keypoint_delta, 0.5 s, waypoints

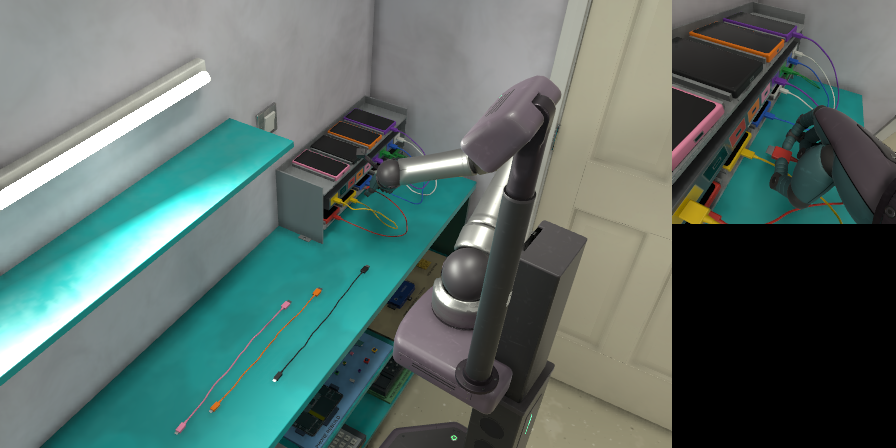R 118 1227 1624, -42 88 23, 50 0 87, 4, tips 19 33 106, 18 59 108, 7 45 63, -10 43 56, -22 42 50. Base. Camera 2165, 1 64 77, 100 -1 0

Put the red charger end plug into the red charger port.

R478516527504499509500499500t500505497i501493496m500501499r500500500l500500500 B500500500
